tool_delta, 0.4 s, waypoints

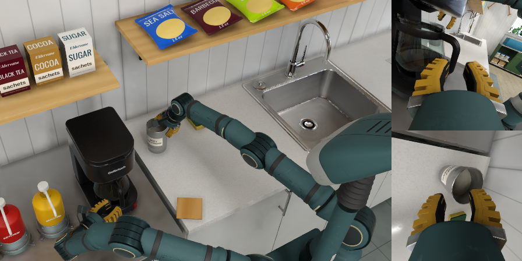R -48 1310 1328, -34 89 32, -64 -46 61, 45. L -212 1349 962, 61 1 79, 79 -14 -60, 29. Camera 1462, 4 71 71, 100 -5 0

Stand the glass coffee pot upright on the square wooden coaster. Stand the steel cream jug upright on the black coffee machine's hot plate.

R500500499500500500499 L499492505494500498499
